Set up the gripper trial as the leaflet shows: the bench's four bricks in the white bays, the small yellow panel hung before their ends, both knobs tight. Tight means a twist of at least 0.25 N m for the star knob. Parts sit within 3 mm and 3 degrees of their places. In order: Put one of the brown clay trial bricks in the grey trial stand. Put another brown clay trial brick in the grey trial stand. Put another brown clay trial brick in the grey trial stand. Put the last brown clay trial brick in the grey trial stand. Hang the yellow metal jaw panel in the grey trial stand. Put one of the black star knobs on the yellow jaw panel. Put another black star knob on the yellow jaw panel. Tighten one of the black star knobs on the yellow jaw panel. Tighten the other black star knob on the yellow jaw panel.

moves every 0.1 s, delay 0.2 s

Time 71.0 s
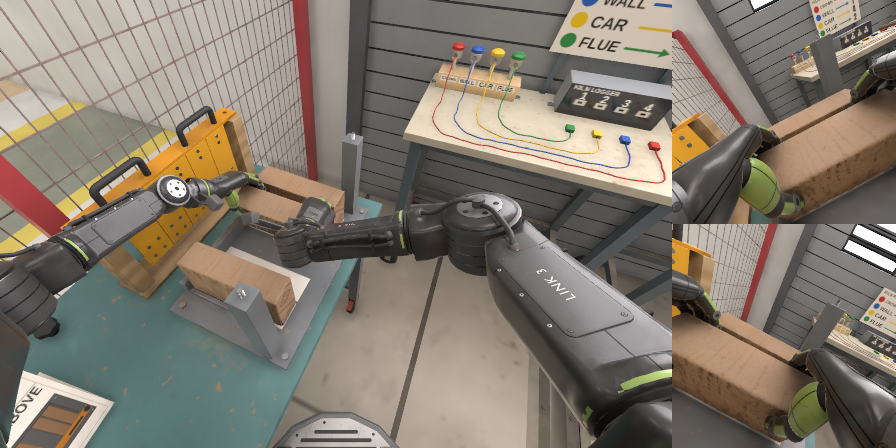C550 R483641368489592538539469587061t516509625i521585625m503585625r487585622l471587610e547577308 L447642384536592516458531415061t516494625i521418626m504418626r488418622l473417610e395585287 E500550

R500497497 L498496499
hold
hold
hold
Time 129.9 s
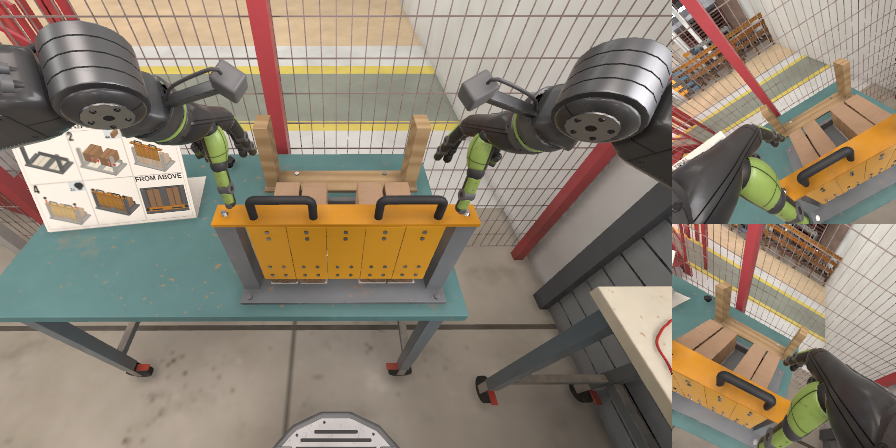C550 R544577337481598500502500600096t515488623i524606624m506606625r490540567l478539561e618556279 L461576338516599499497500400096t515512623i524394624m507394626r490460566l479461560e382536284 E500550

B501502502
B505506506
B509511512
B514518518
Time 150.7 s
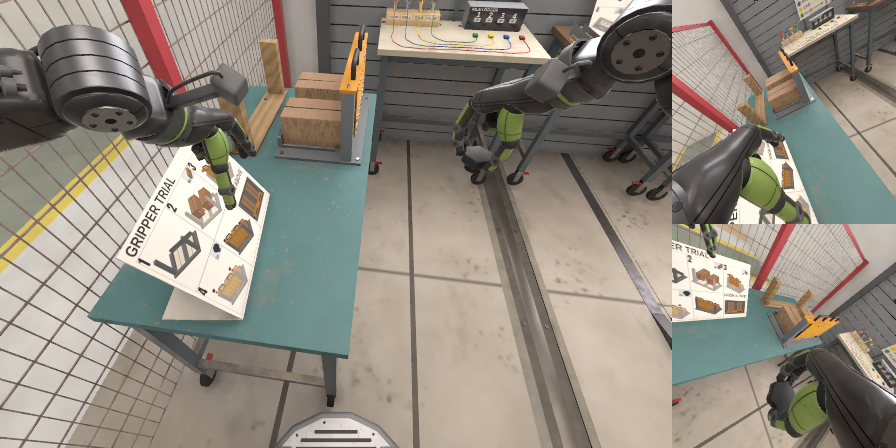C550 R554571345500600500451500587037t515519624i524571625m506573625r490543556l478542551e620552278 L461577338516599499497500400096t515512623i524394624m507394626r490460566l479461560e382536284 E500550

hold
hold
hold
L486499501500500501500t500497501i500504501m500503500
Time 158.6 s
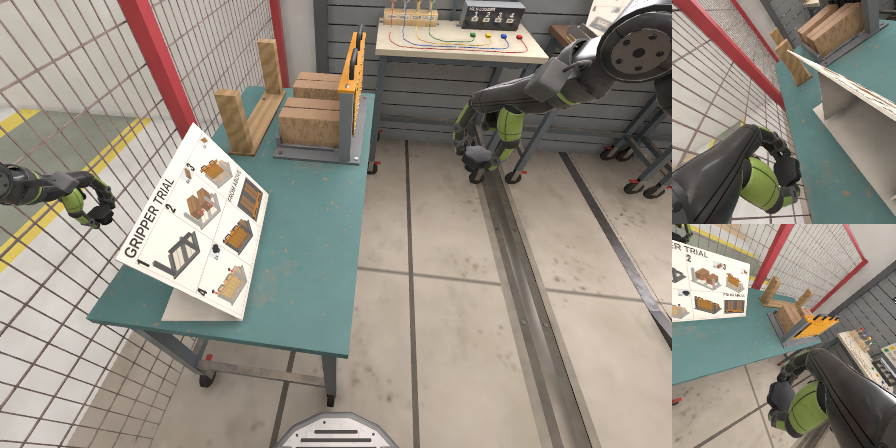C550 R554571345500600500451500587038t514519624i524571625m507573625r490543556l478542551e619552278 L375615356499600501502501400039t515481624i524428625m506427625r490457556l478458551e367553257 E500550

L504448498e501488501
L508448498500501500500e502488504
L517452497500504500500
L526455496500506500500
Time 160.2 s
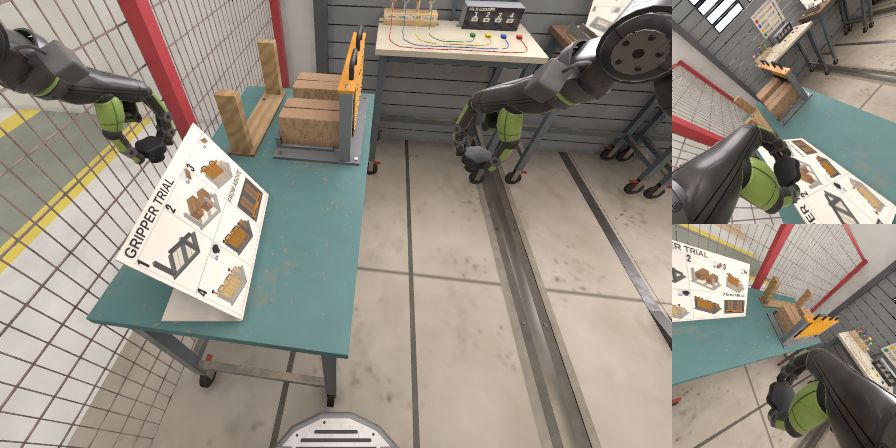C550 R554571345500600500451500587038t515519624i524571625m507573625r490543556l478542551e619552278 L429571349500600500460500409039t515481624i524428625m506427625r490457556l478458551e372540269 E500550

L518499496
hold
hold
hold
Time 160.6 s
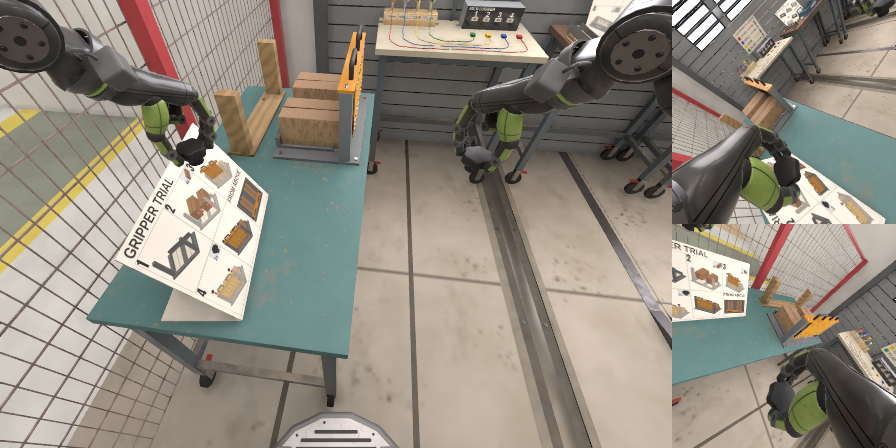C550 R554571345500600500451500587038t515519624i524571625m507573625r490543556l478542551e619552277 L443571346499600500449499414039t515481624i524428625m506427625r490457556l478458551e375538275 E500550

hold
Rt502518496m499491498
hold
L499499499
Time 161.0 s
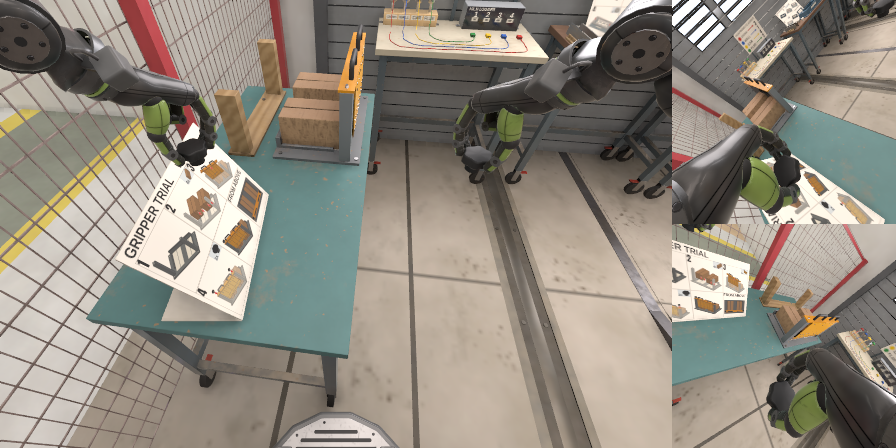C550 R554571345500600500451500587038t515519624i524571625m507573625r490543556l478542551e619552278 L443571347500600500449500414039t515481624i524428625m506427625r490457556l478458551e376539275 E500550

hold
hold
hold
B500498502
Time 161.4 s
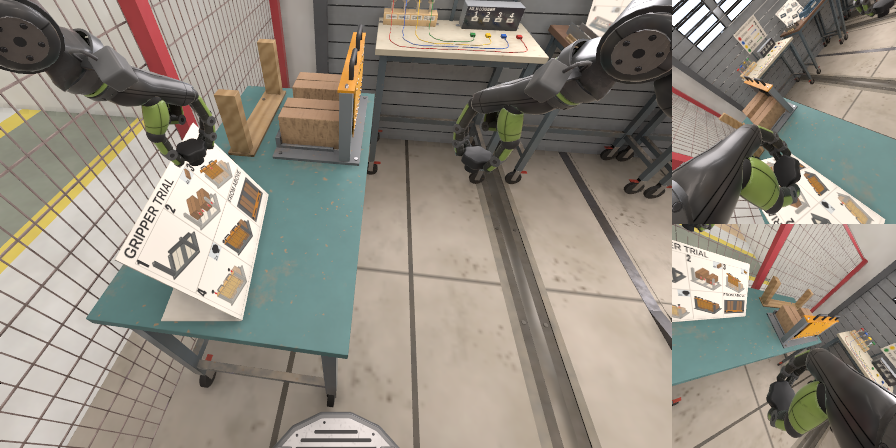C550 R554571345500600500451500587038t516519624i524571626m506573625r490543556l478542551e619552278 L443571347500600500449500414039t515481624i524428625m506427625r490457556l478458551e375539275 E500550

B502491506
L501499499 B504481513
B505471520
B507462526
B509455531
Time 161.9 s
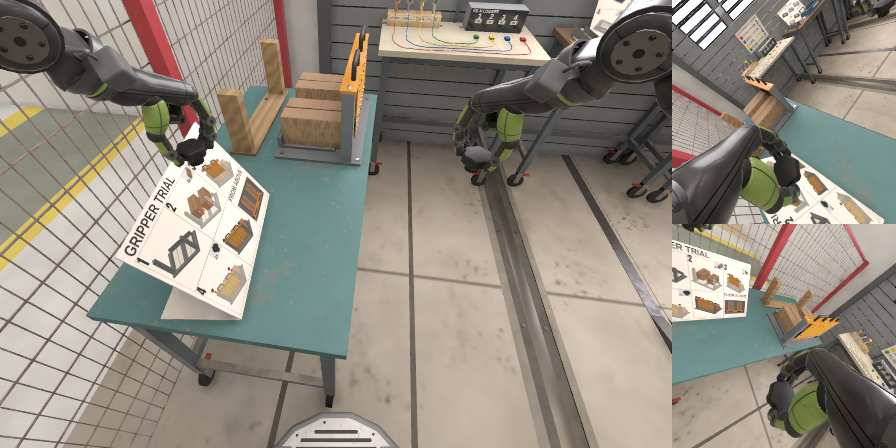C550 R555571345501600500451501587038t516519624i524571626m506573625r490543556l478542551e623552279 L443571347500600500449500414039t515481624i524428625m506427625r490457556l478458551e379539275 E500550

B511449536
B512444540
B513441542
B513440543
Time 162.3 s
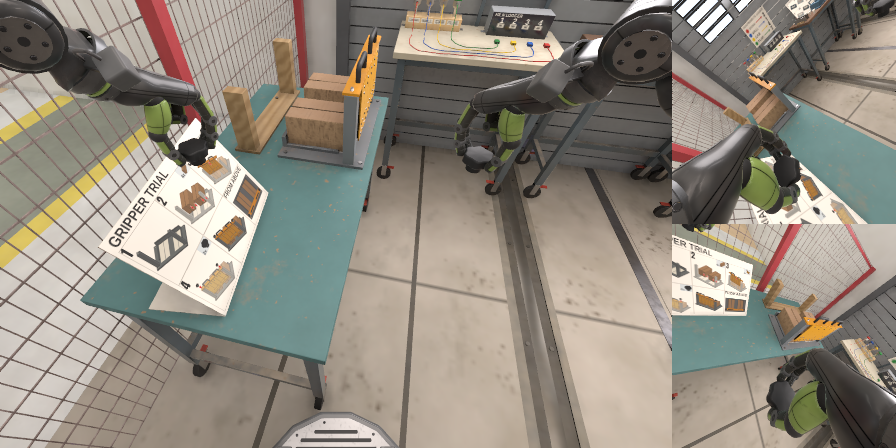C550 R555571345500600500451500587038t516519624i524571626m506573625r490543556l478542551e620552278 L443571347500600500449500414039t515481624i524428625m506427625r490457556l478458551e376539276 E500550

B514439544
B513441542
Rt500517496 B512445539
B511449536
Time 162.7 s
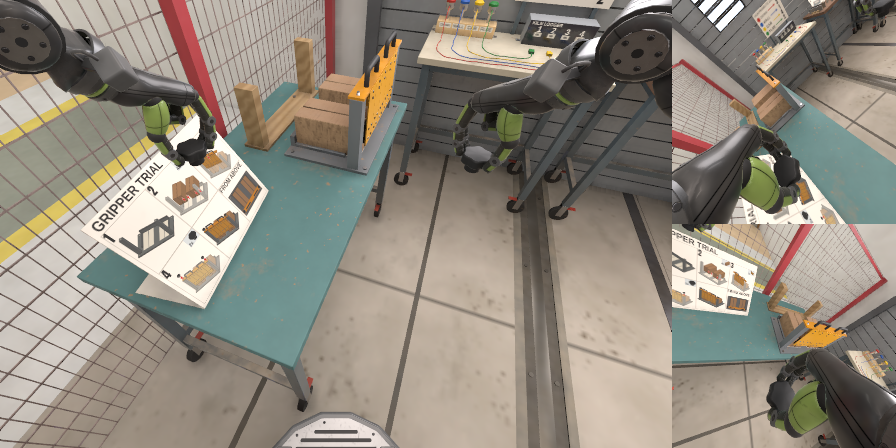C550 R554571345500600500451500587038t516519624i524571626m506573625r490543556l478542551e619552278 L443571347500600500449500414039t515481624i524428625m506427625r490457556l478458551e376539276 E500550

B509456531
B507463526
B505472520
B504481514
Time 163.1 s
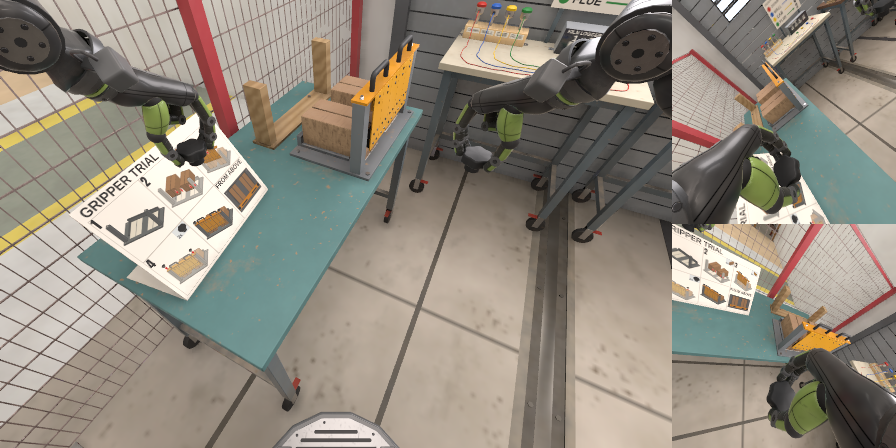C550 R554571345500600500451500587038t515519624i524571626m506573625r490543556l478542551e618552278 L442571347499600500449500414039t515481624i524428625m506427625r490457556l478458551e374539275 E500550

B502491507
B501497502
B502496502
B504492505
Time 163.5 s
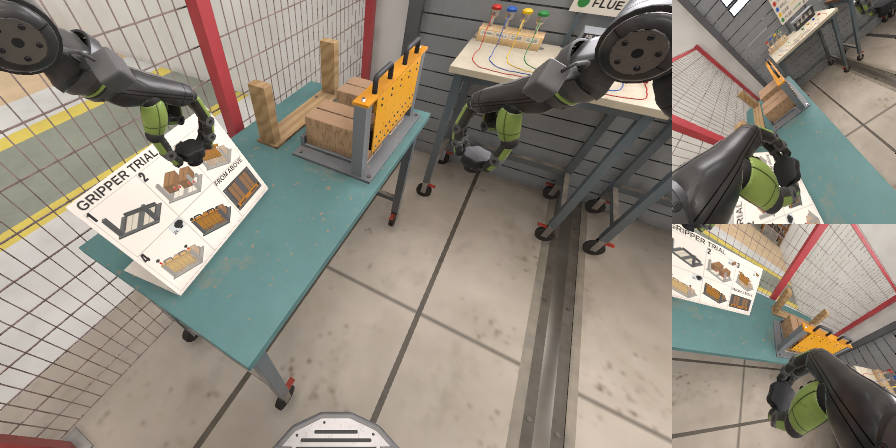C550 R553571345500600500451500587038t515519624i524571626m506573625r490543556l478542551e617551278 L442571346499600500449500414039t515481624i524428625m506427625r490457556l478458551e374539275 E500550

L504498500500501500500 B505487507
L505498500 B507483509
B510479512
B512475515
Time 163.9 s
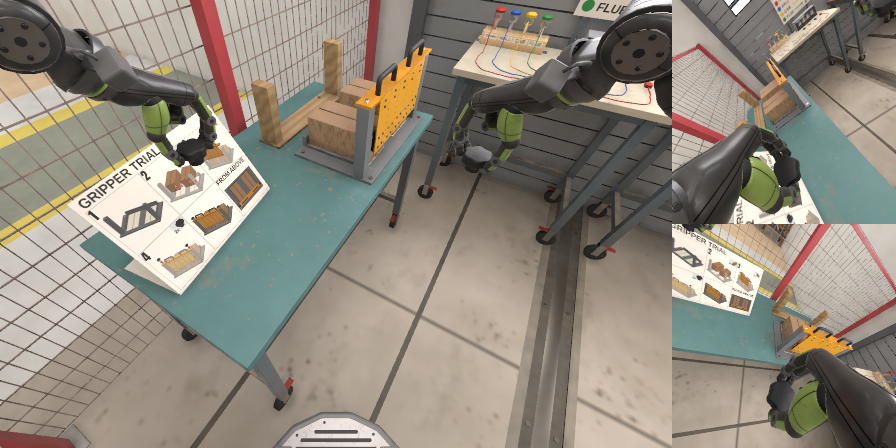C550 R554571345501600500451500587038t515519624i524571626m506573625r490543556l478542551e621552278 L443571347500600500449500414039t515481624i524428625m506427625r490457556l478458551e377539276 E500550

B513472517
B514469518
B516465520
B518461523
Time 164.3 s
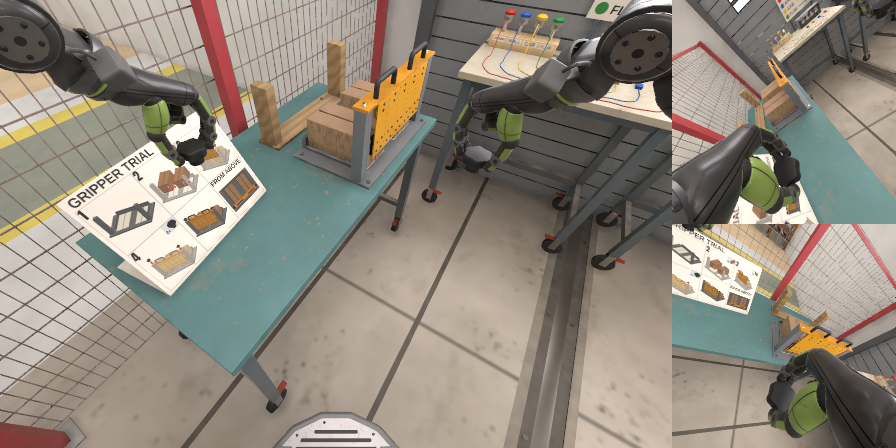C550 R554571345500600500451500587038t515519624i524571626m506573625r490543556l478542551e619552278 L443571347500600500449500414039t515481624i524428625m506427625r490457556l478458551e376539275 E500550

B520458525
B522454527
B523452528
B524450529
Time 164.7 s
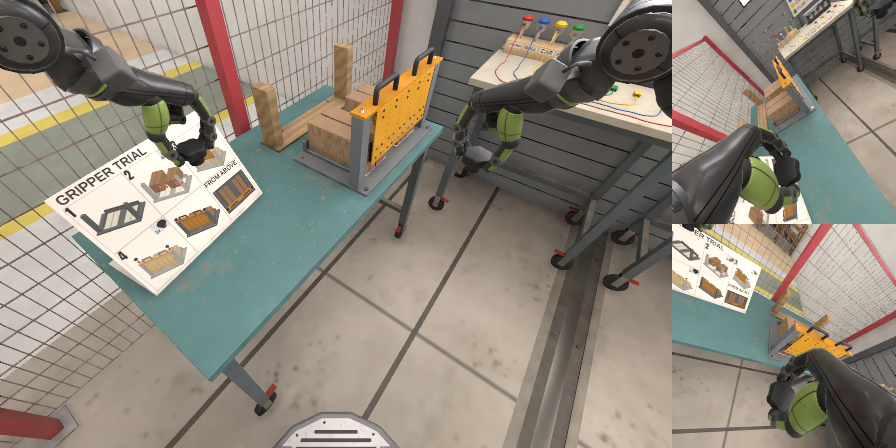C550 R554571345500600500451500587038t515519624i524571626m506573625r490543556l478542551e620552278 L443571347500600500449500414039t515481624i524428625m506427625r490457556l478458551e376539276 E500550

B526446532
B527444533
B527443534
B528441535
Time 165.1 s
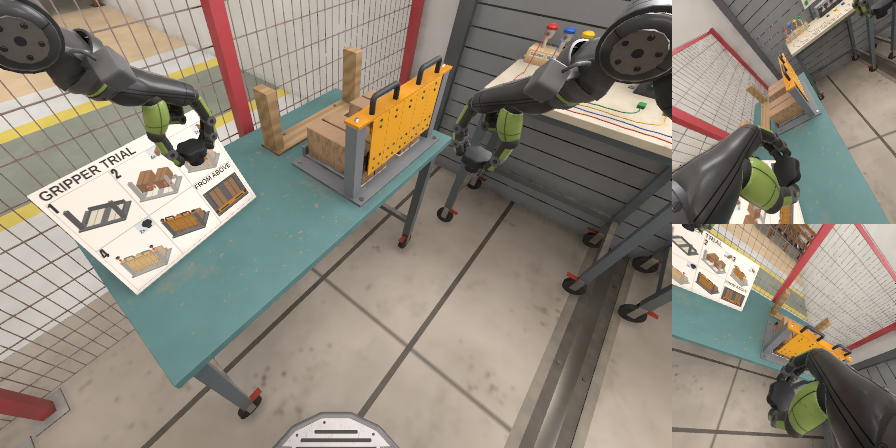C550 R554571345500600500451500587038t515519624i524571626m506573625r490543556l478542551e620552278 L443571347500600500449500414039t515481624i524428625m506427625r490457556l478458551e376539276 E500550

B530439536
B531437538
B531436538
B532434539
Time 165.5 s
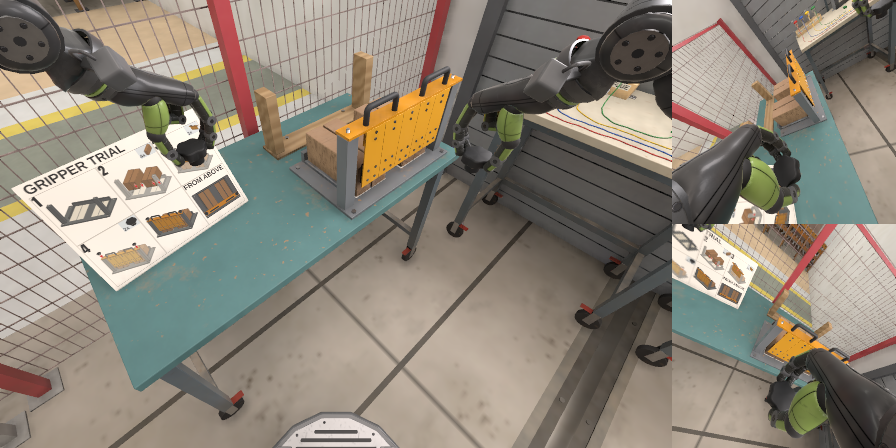C550 R554571345500600500451500587038t515519624i524571626m506573625r490543556l478542551e619552278 L443571347500600500449500414039t515481624i524428625m506427625r490457556l478458551e376539276 E500550

B533433539
B533434539
B533433540
B533432540
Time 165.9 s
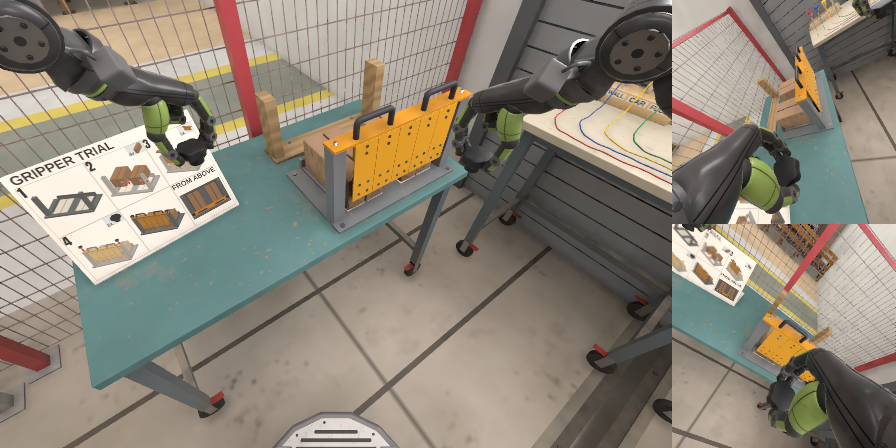C550 R554571345500600500451500587038t515519624i524571626m506573625r490543556l478542551e619552278 L443571347500600500449500414039t515481624i524428625m506427625r490457556l478458551e375539276 E500550

B533433540
B533433540
B532434539
B531435538
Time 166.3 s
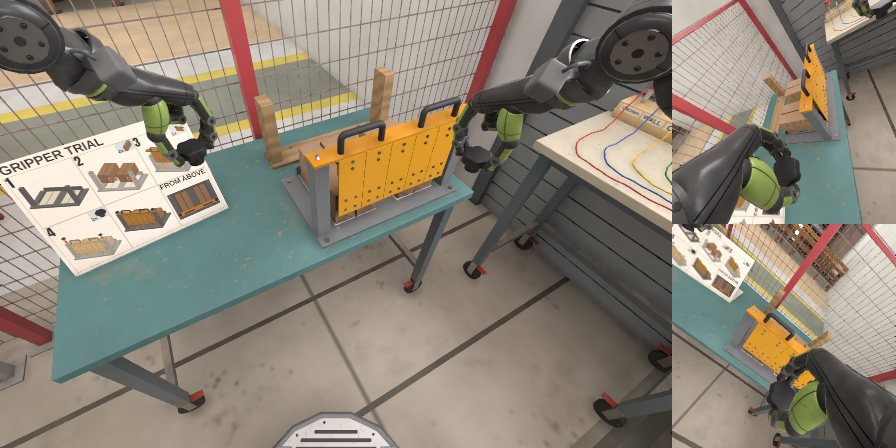C550 R554571345500600500451500587038t515519624i524571626m506573625r490543556l478542551e619552278 L443571347500600500449500414039t515481624i524428625m506427625r490457556l478458551e375539276 E500550

B531436538
B531436538
B530439536
B529440535
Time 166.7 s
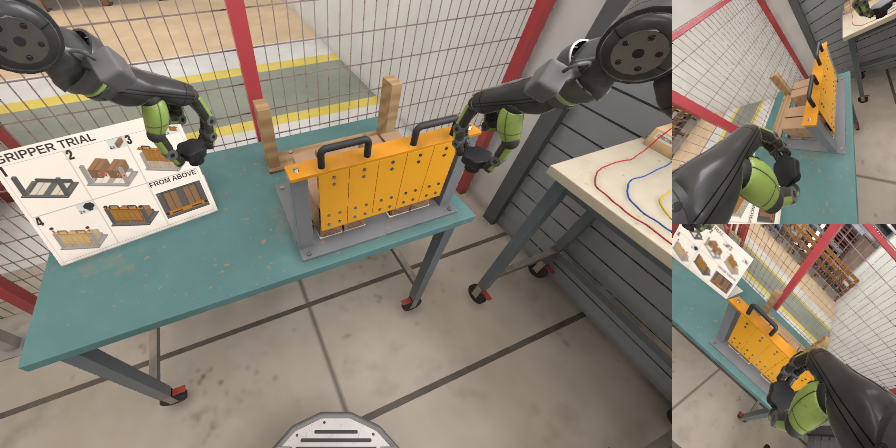C550 R554571345500600500451500587038t515519624i524571626m506573625r490543556l478542551e619552278 L443571347500600500449500414039t515481624i524428625m506427625r490457556l478458551e375539276 E500550

B529441535
B528443534
B526447532
B524448531
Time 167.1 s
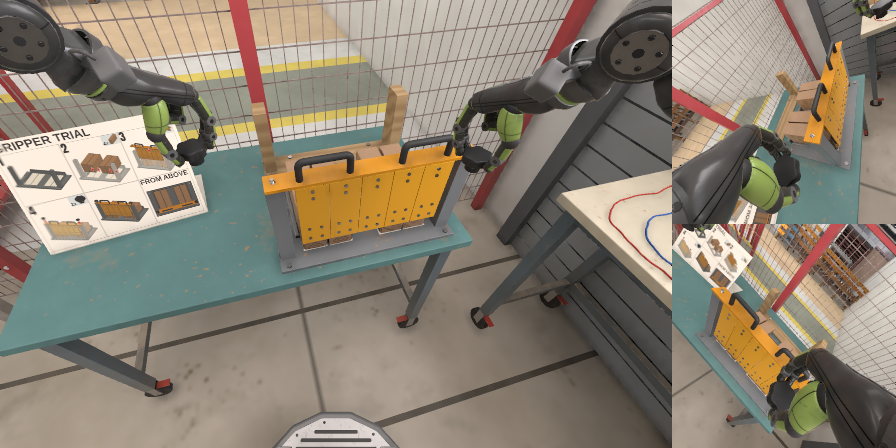C550 R554571345500600500451500587038t515519624i524571626m506573625r490543556l478542551e619552278 L443571347500600500449500414039t515481624i524428625m506427625r490457556l478458551e375539275 E500550

B522452528
B522454527
B520457525
B519461523
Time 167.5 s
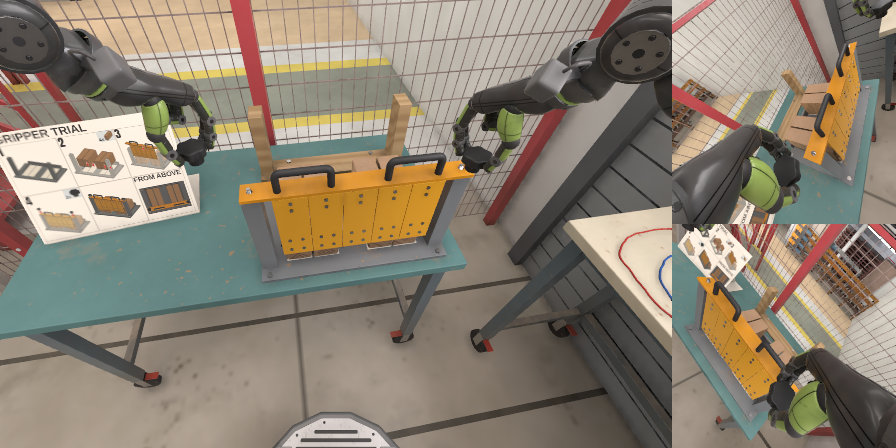C550 R554571345500600500451500587038t515519624i524571626m506573625r490543556l478542551e619552277 L443571346500600500449500414039t515481624i524428625m506427625r490457556l478458551e375539275 E500550

B517464521
B515468519
B514470518
Lt502482496i498509498 B512474515
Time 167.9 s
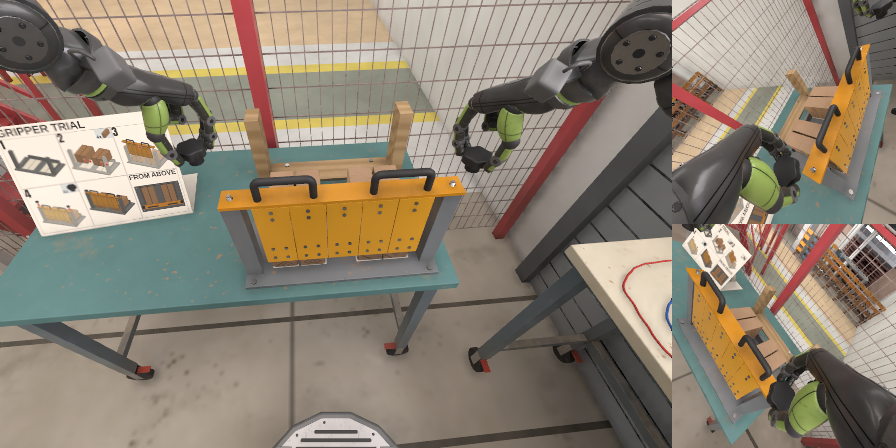C550 R554571345500600500451500587038t515519624i524571626m506573625r490543556l478542551e618552277 L443571346500600500449500414039t515481624i524428625m506427625r490457556l478458551e374539275 E500550

B510478512
B508483510
B506487508
B504490506
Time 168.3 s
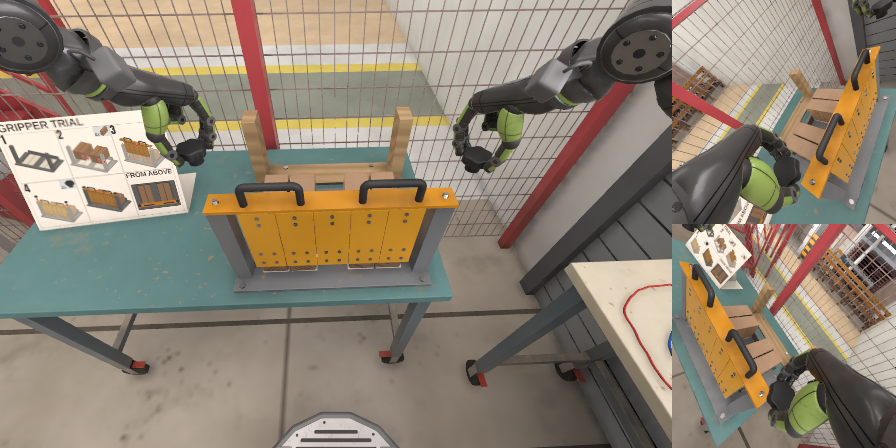C550 R554571345500600500451500587038t515519624i524571626m506573625r490543556l478542551e619552277 L443571346500600500449500414039t516481624i523427625m506427625r490457556l478458551e375539275 E500550

B502494504
hold
hold
hold
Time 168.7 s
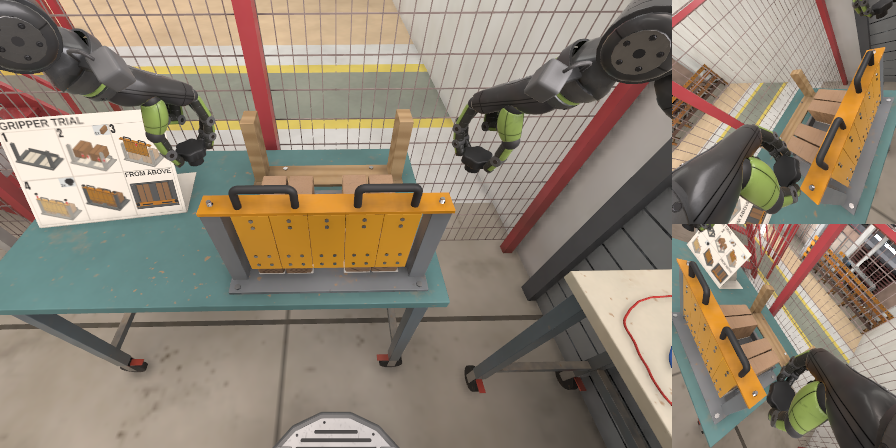C550 R554571345500600500451500587038t515519624i524571626m506573625r490543556l478542551e619551277 L443571346500600500449500414039t516481624i523427625m506427625r490457556l478458551e375539275 E500550

hold
hold
hold
hold
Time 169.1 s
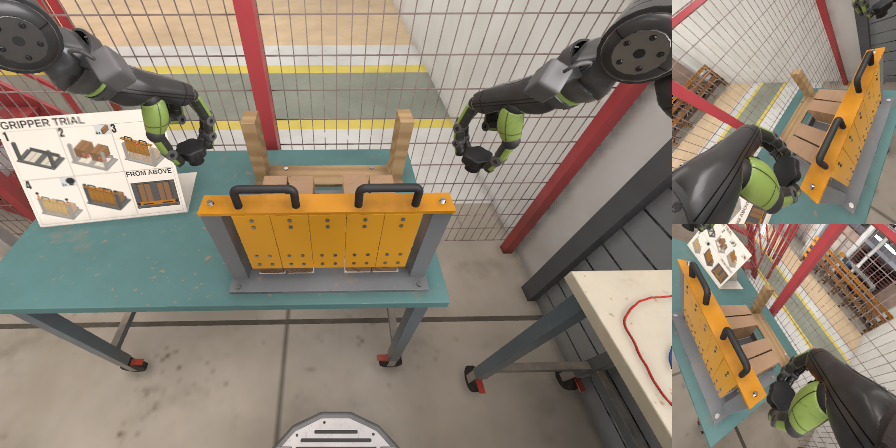C550 R554571345500600500451500587038t515519624i524571626m506573625r490543556l478542551e619552278 L443571347500600500449500414039t516481624i523427625m506427625r490457556l478458551e376539275 E500550

Lt500482496
hold
hold
hold
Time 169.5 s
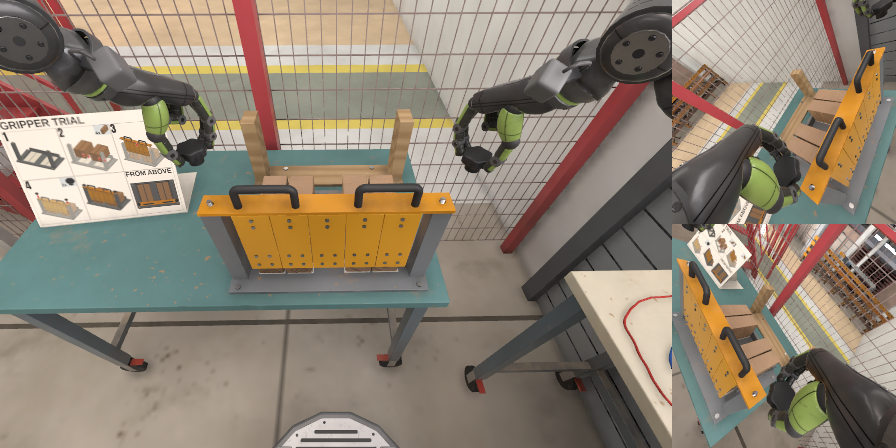C550 R554571345500600500451500587038t515519624i524571626m506573625r490543556l478542551e619552278 L443571347500600500449500414039t516481624i523427625m506427625r490457556l478458551e375539275 E500550

Re501491498 Le501499501
Re503482494
Re503482494
Re502481494
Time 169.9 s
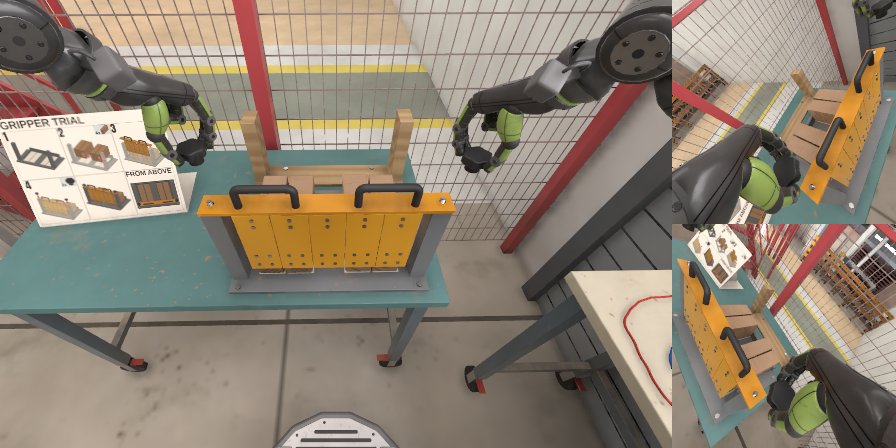C550 R554571345500600500451500587038t515519624i524571626m506573625r490543556l478542551e619550277 L443571347500600500449500414039t515481624i523427625m506427625r490457556l478458551e375539275 E500550

Re501481495
Rt501517497i500491498m500490497e500482495
Re500482495
Re499484496
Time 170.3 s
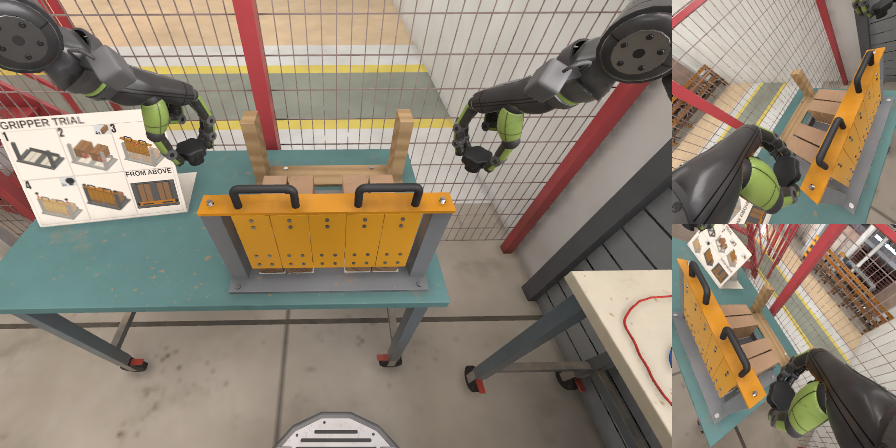C550 R554571345500600500451500587038t515519624i524571626m506573625r490543556l478542551e620540274 L443571347500600500449500414039t515481624i523427625m506427625r490457556l478458551e375538275 E500550

Re498482496
R500499498500499500500e498482495
Re497483496
hold
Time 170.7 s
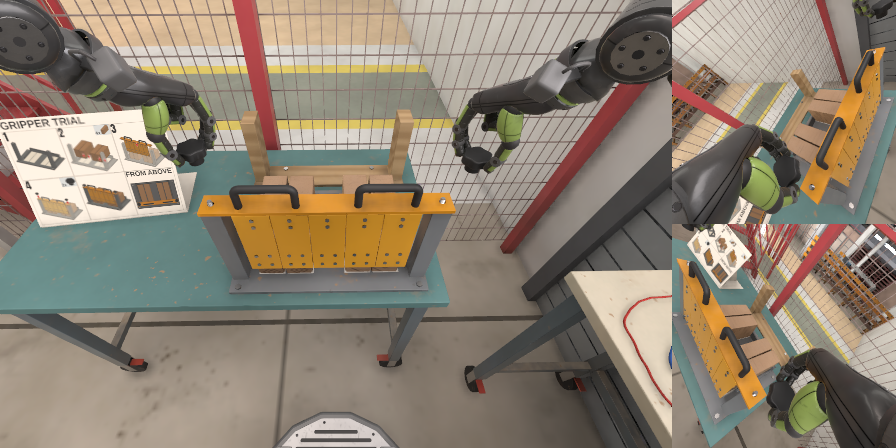C550 R554571345500600499451500587038t515519624i525570625m506573625r490543556l478542551e620534272 L443571347500600500449500414039t515481624i523427625m506427625r490457556l478458551e375538275 E500550

hold
hold
R500499499
Le501492499
Le501485496
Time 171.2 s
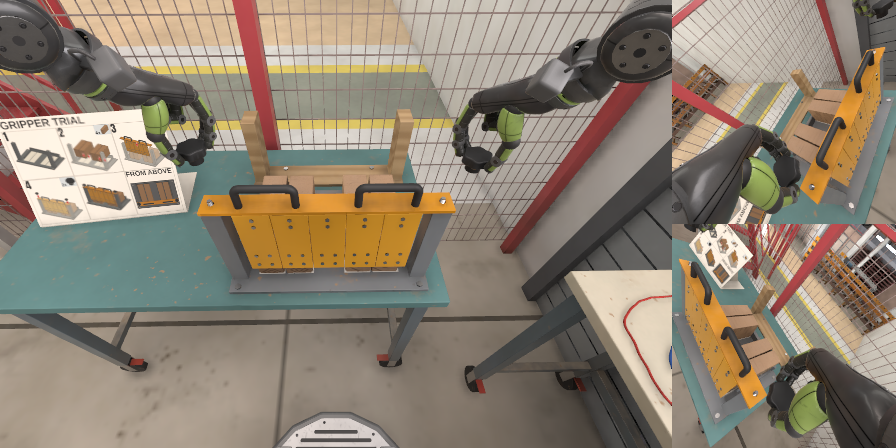C550 R554571345500600499451500587038t515519624i525570625m506573625r490543556l478542551e620530270 L443571347500600500449500414039t515481624i523427625m506427625r490457556l478458551e375538275 E500550

Le501484495
Le502485496
Le503483496
Le504481496
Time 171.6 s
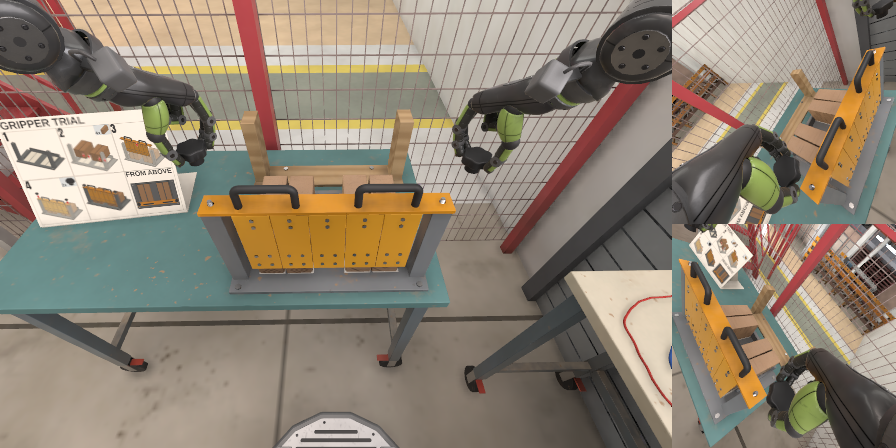C550 R554571345500600499451500587038t515519624i525570625m506573625r490543556l478542551e620530270 L443571347500600500449500414039t515481624i523427625m506427625r490457556l478458551e376534273 E500550

Le504481495
Le504485497
hold
Lt500483496i499508498
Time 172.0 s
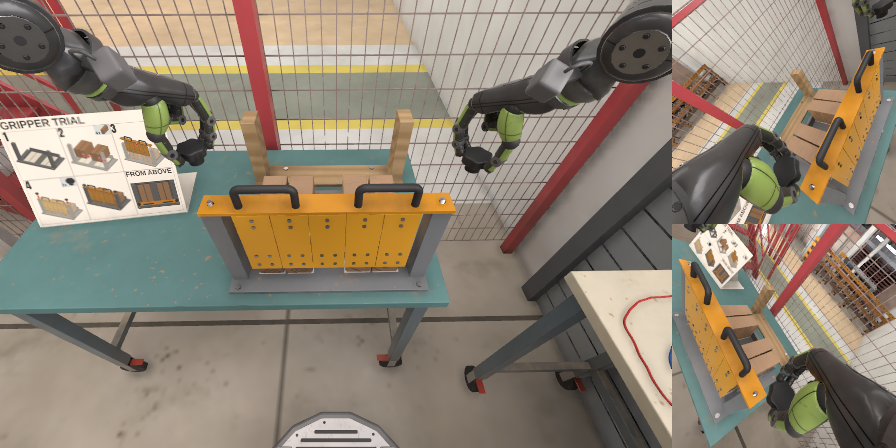C550 R554571345500600500451500587038t515519624i525570625m506573625r490543556l478542551e620530271 L443571347500600500449500414039t515481624i523427625m506427625r490457556l478458551e377526271 E500550

L500499499
hold
Rt502517497
R500499499 L500499499500498500500
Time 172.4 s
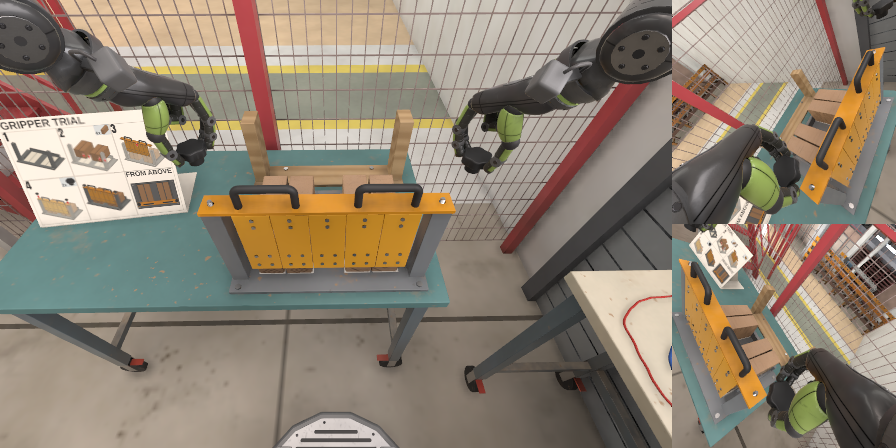C550 R554571345500600500451500587038t515519624i525570625m506573625r490543556l478542551e620530271 L443571347500600500449500414039t515481624i523427625m506427625r490457556l478458551e377524271 E500550

R500500499500498500500 L500500499500494500500
R499502500500496500500 L499501499501489500500
R499503500500495500500 L499502499501485500500
R499503500501494500500 L499503499500483500500
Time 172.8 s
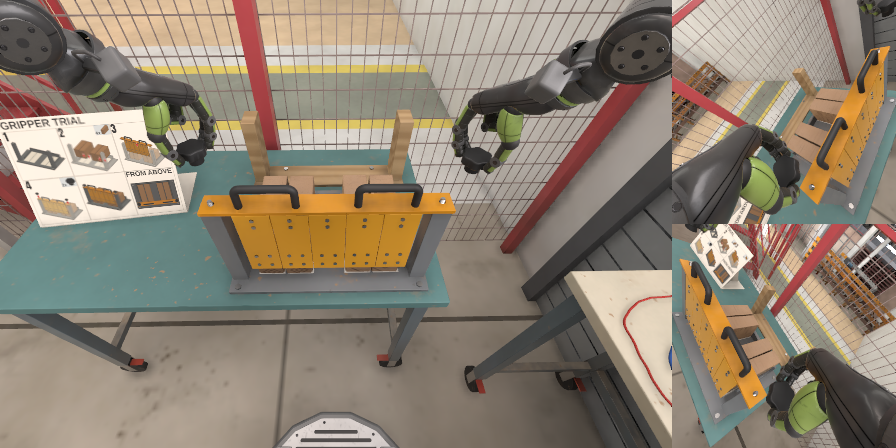C550 R554572345500600499450501586038t516519624i525570625m506573625r490543556l478542551e620530271 L443571347500600499452500412039t515481624i523428625m506427625r490457556l478458551e377524271 E500550

R499504500501494500500 L499503499500482500500e506490503
R499504500500494500500 L498503499500482500500
R498504500500494500500 L499502499500482500500
R498504499500494500500 L499503499500482500500
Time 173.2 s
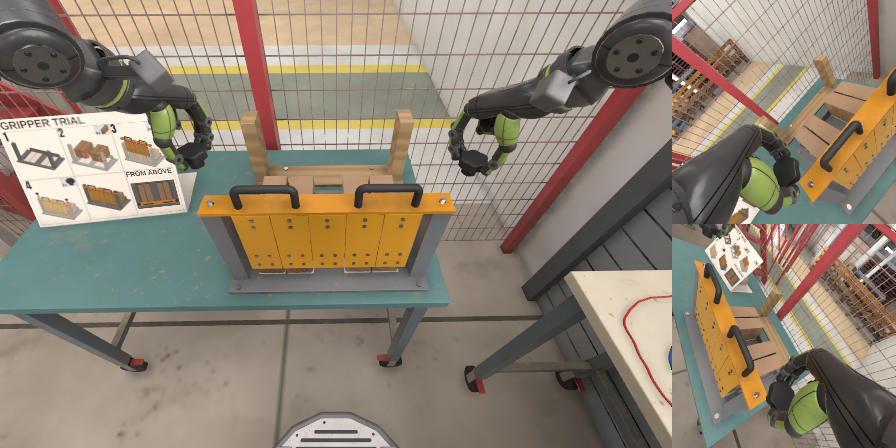C550 R553574346500600500442500582038t516519624i525570625m506573625r490543556l478542551e620531271 L442573347500600500475500403039t515481624i523428625m506427625r490457556l478458551e379521271 E500550

R499504499500493500500 L499503499500483500500
R499503500500493500500 L498503499500483500500
R498503500500494500500 L498503499500482500500
R498504500500494500500 L499503499500482500500e509499512
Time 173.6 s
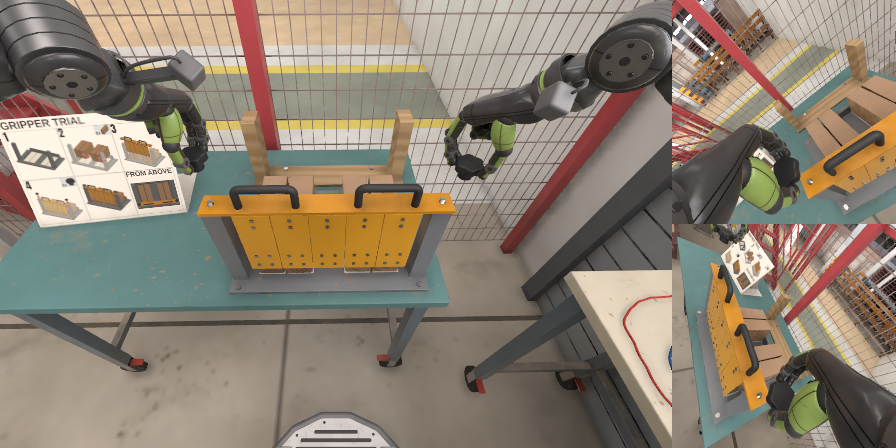C550 R553576346500600500435500576038t516519624i525570625m506573625r490543556l478542551e620533272 L441575347500600500502500400039t515481624i523428625m506427625r490457556l478458551e382518274 E500550

R499504500500494500500 L499503499500482500500
R499504500500494500500 L498504499500482500500
R498503500500494500500 L498503499500482500500
R498503500500494500500 L499503499500482500500
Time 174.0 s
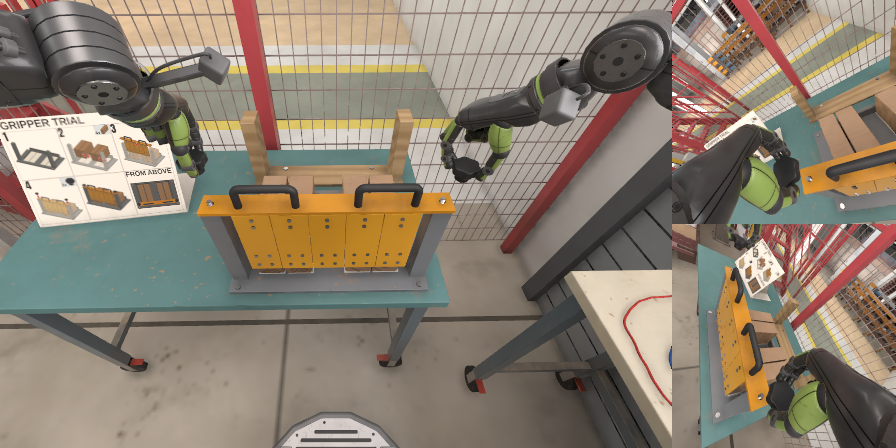C550 R552578347500600500428500569038t516519624i525570625m506573625r490543556l478542551e619534274 L441576347500600500529500404039t515481624i523428625m506427625r490457556l478458551e385517278 E500550

R498503500500494500500 L499503499500482499500
R498504499500493500500 L498504499500482499500e515493511
R498504500500493500500 L498503499500482500500
R499504500500494500500 L498502499500482500500
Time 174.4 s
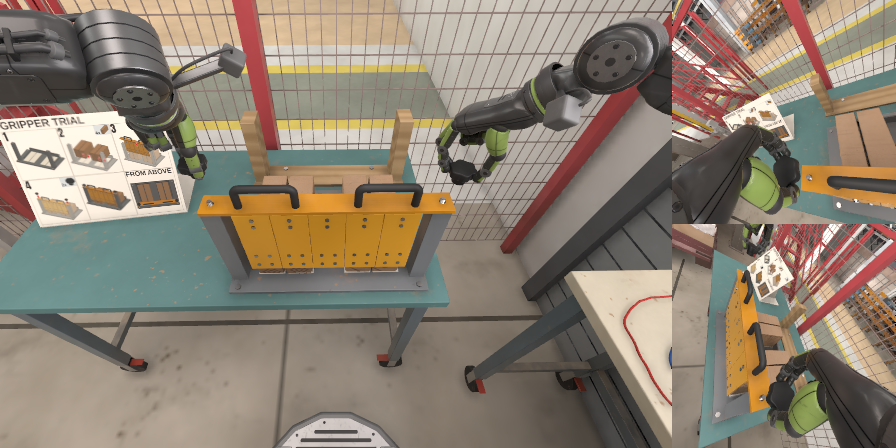C550 R551580347500600500422500562038t516519624i525570625m506573625r490543556l478542551e618535275 L440578347500600500554500416039t515481624i523428625m506427625r490457556l478458551e390515283 E500550

R499504500500494500500 L498503499500483500500
R498503499500494500500 L498504499499482500500
R498504499500494500500 L498503499499482500500
R498505500500494500500 L499503499500483500500
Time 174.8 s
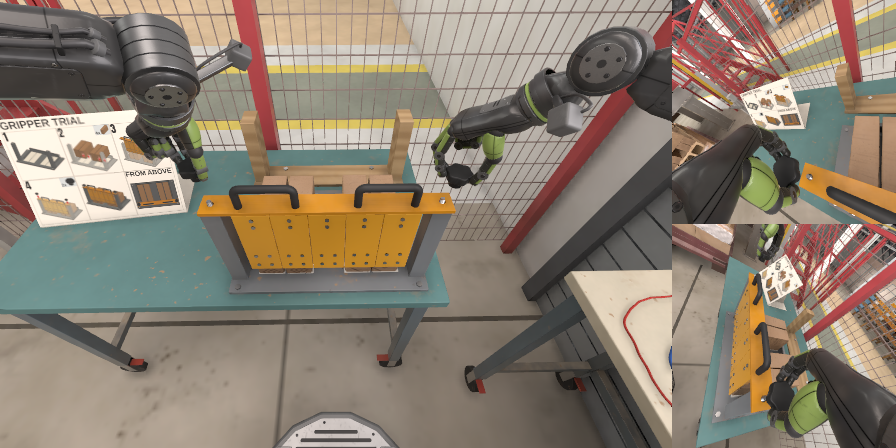C550 R551582348500600500416500554038t516519624i525570625m506573625r490543556l478542551e618537277 L439580347500600501575500434039t515481624i523428625m506427625r490457556l478458551e396513287 E500550

R498506500500494500500 L498503499500483500500
R498507500500494500500 L498503499500482500500e514500510
R498507499500496500500 L498504500500482500500
R499506499501498500500e498501503 L498505499500482500500
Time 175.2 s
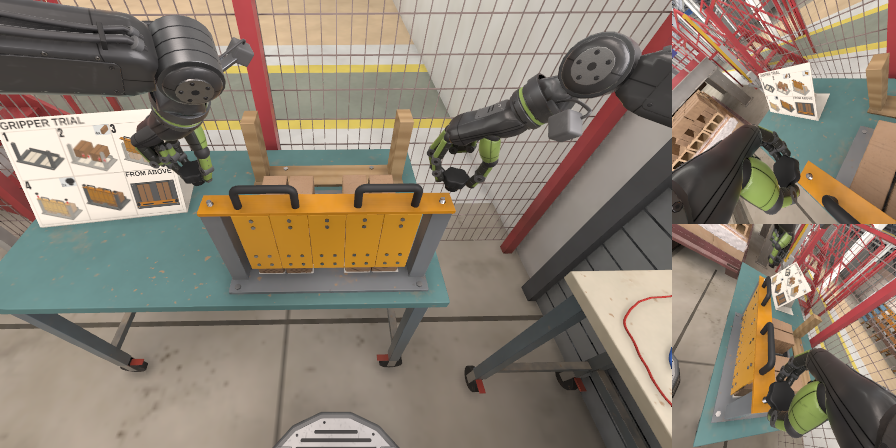C550 R550585348500600500411500546038t516519624i525570625m506573625r490543556l478542551e617539279 L439582347500600500590500456039t515481624i523428625m506427625r490457556l478458551e402513291 E500550

R500505499e499499501 L498505499500482500500
R500504498 L498507499500484500500
R499505498 L498511499500487500500
R499505499 L498512499500490500500
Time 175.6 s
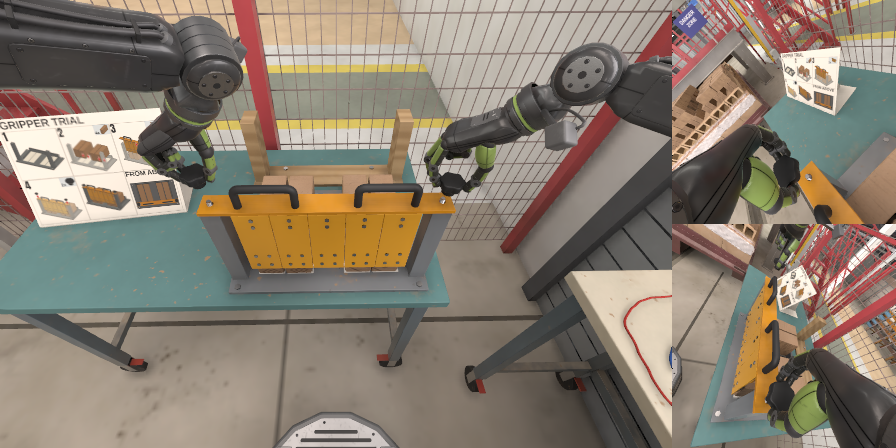C550 R550588348500600501409500542038t516519624i525570625m506573625r490543556l478542551e616539279 L438584348500600500598500482039t515481624i523428625m506427625r490457556l478458551e407514295 E500550

R499503499 L499511499
R499501499 L499508499t502483497i499508499m500510497
R499500498
hold
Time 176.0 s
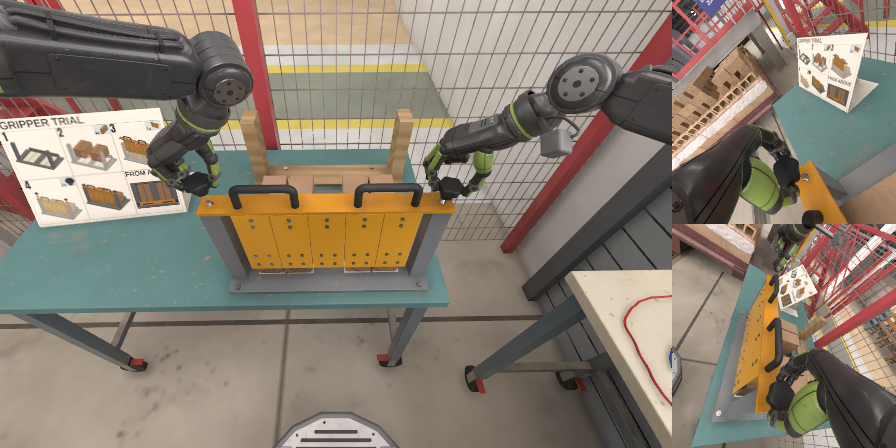C550 R550590348500600501409500542038t516519624i525570625m506573625r490543556l478542551e617540279 L438589348499600500600501497039t515481624i523428625m506427625r490457556l478458551e409517298 E500550

hold
hold
R499500502 L501505501
R498502504 L502511502
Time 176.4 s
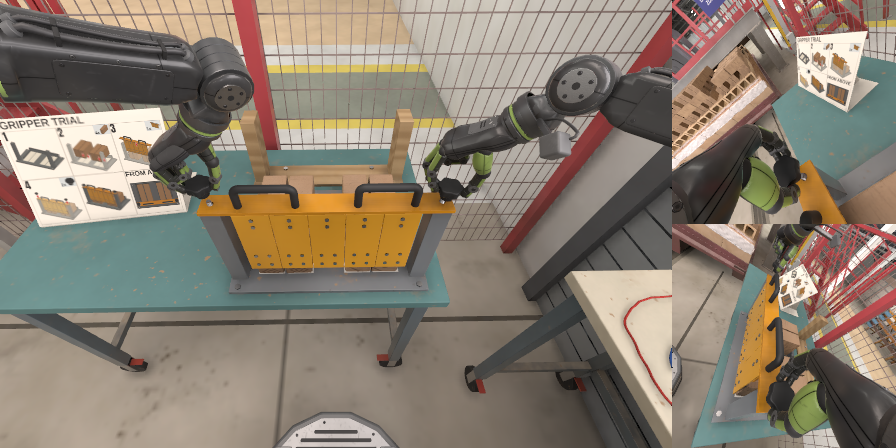C550 R550590348500600501409500542038t516519624i525570625m506573625r490543556l478542551e617540279 L438590348499600500600501497039t515481624i523428625m506427625r490457556l478458551e409517299 E500550

R498502503 L501510501
R499502501 L500505500e503500502
R499502499 L500502499
R499502498 L500501498t500482497
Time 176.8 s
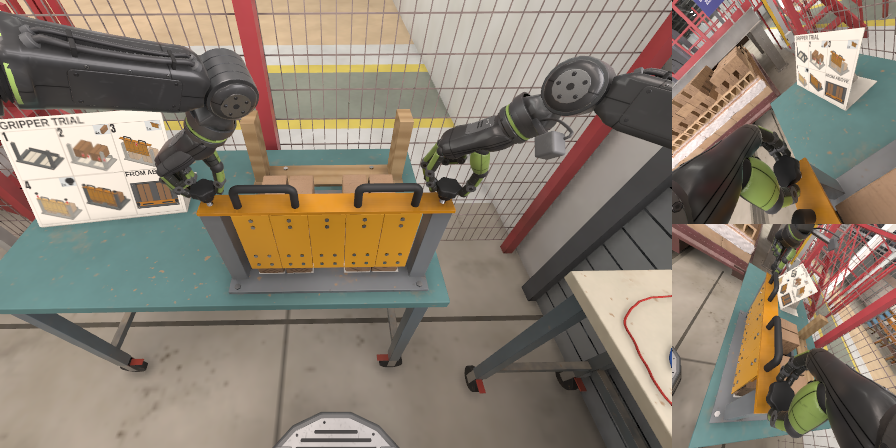C550 R550591350500600500409500542038t516519624i525570625m506573625r490543556l478542551e616540280 L438594348499600500600501497039t515481624i523428625m506427625r490457556l478458551e410519300 E500550

R500501498 L499502499
R501500500 L499501500
R500501500 L499500500
hold
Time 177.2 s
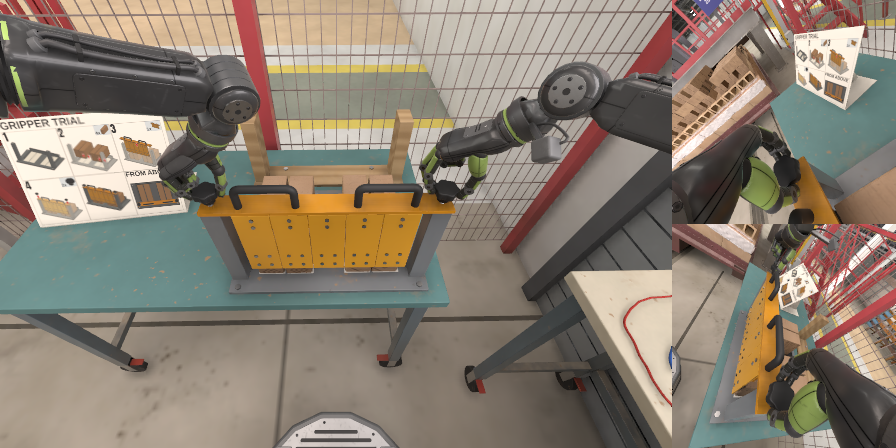C550 R549593350500600501409500542037t516519624i525570625m506573625r490543556l478542551e616541281 L438595349500600500600500497039t515481624i523428625m506427625r490457556l478458551e411519301 E500550

R500500499 L500498498
hold
L500499498
R501500498 L501499497
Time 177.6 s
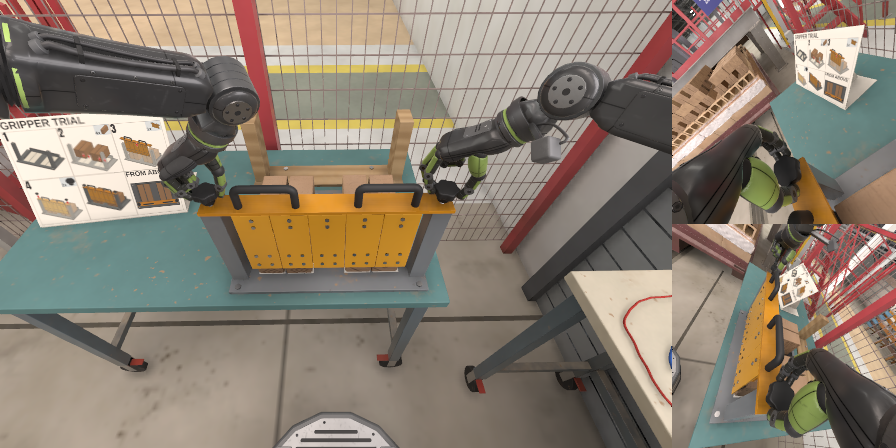C550 R549593350500600501409500542038t516519624i525570625m506572625r490543556l478542551e616541281 L438596349500600500600500497039t515480625i524427626m506427625r490457556l478458551e411520301 E500550

R502500499 L502498498
hold
Rt500518497i498491498 L501499499
R501500499
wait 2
